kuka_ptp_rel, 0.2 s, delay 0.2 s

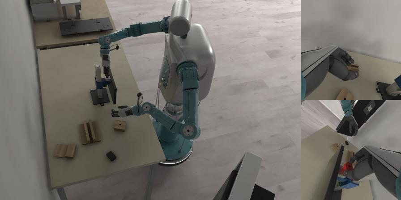R joints 61 30 -57 82 93 -68 -51, 506 -76 220, 1 15 -99, 5 99 15, 13, tips 14 27 124, 17 66 125, 7 44 68. L joints -2 62 -25 131 -3 -41 128, 448 236 222, 48 -67 -57, -81 -58 0, 30, tips 16 -24 124, 21 -70 125, 4 -69 125. Torso joints 351. Base. Camera 465 1312 1596, -13 -63 -76, -99 10 9

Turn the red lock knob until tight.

R: PTP_REL {A1 -5.05, A2 -0.52, A3 1.85, A4 9.90, A5 -25.09, A6 -3.60, A7 31.36}
R: GRIP(0.0)
R: SET_thumb({thumb_x 1.2, thumb_y 1.0, thumb_z -0.2})
R: SET_middle({middle_x 0.0, middle_y 0.0, middle_z -1.9})
L: PTP_REL {A1 0.10, A2 0.05, A3 -0.01, A4 0.09, A5 0.12, A6 -0.11, A7 -0.03}
